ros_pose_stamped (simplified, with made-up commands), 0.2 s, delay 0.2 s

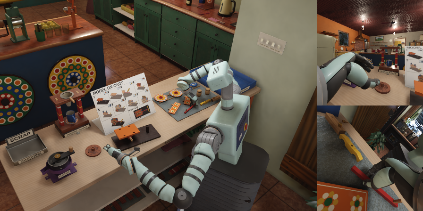R 386 -382 820, -2 -10 -99, -99 16 0, 8, tips 13 31 105, 18 50 106, 3 52 105. L 533 423 979, 61 -60 -52, -79 -42 -44, 30, tips 13 -18 104, 18 -60 105, 3 -60 105. Base. Camera -177 1263 2088, 37 -71 -60, -87 -49 4
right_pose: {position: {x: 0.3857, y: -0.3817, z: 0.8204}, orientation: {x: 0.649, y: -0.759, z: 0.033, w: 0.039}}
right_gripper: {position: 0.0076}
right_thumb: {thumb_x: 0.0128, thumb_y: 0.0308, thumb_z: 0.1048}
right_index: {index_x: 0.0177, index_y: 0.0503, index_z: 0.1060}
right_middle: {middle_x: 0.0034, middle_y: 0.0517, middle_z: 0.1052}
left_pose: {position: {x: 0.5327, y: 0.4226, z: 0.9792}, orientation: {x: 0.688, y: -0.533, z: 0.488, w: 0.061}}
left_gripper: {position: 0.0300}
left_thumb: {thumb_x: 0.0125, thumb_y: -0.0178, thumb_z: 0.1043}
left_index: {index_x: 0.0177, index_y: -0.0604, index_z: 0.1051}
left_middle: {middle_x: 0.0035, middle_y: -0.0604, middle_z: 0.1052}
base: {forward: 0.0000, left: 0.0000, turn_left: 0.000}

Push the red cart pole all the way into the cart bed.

right_pose: {position: {x: 0.3863, y: -0.3827, z: 0.8373}, orientation: {x: 0.648, y: -0.760, z: 0.034, w: 0.038}}
right_gripper: {position: 0.0000}
right_thumb: {thumb_x: 0.0129, thumb_y: 0.0392, thumb_z: 0.1023}
right_index: {index_x: 0.0174, index_y: 0.0447, index_z: 0.1046}
right_middle: {middle_x: 0.0035, middle_y: 0.0496, middle_z: 0.1048}
left_pose: {position: {x: 0.5331, y: 0.4223, z: 0.9791}, orientation: {x: 0.688, y: -0.533, z: 0.488, w: 0.061}}
left_thumb: {thumb_x: 0.0130, thumb_y: -0.0181, thumb_z: 0.1040}
left_index: {index_x: 0.0177, index_y: -0.0606, index_z: 0.1051}
left_middle: {middle_x: 0.0035, middle_y: -0.0600, middle_z: 0.1050}
base: {forward: -0.0001, left: -0.0001, turn_left: 0.000}
